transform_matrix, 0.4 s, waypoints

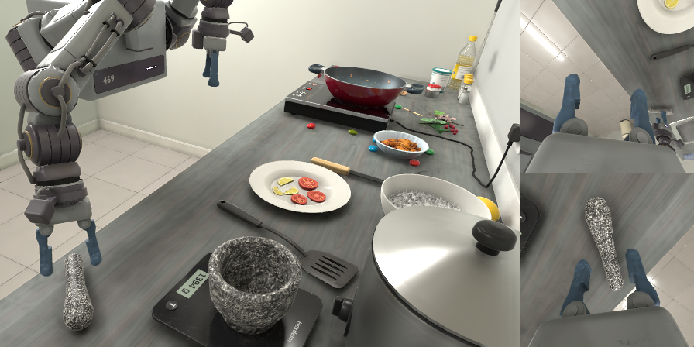R 342 -469 58, 28 -25 -93, -65 -76 0, 50. L 312 -11 241, -1 -5 -100, 62 -78 4, 72. Base. Camera 739 -768 468, -31 82 -48, 91 39 10
right matrix: 0.704 -0.652 0.281 0.342 -0.603 -0.758 -0.247 -0.469 0.374 0.004 -0.928 0.058; gripper: 0.050
left matrix: 0.783 0.622 -0.007 0.312 0.621 -0.782 -0.052 -0.011 -0.038 0.037 -0.999 0.241; gripper: 0.072
base: 0.000 0.000 0.000

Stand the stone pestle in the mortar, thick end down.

right matrix: 0.708 -0.648 0.281 0.346 -0.600 -0.762 -0.244 -0.472 0.373 0.004 -0.928 0.018; gripper: 0.010
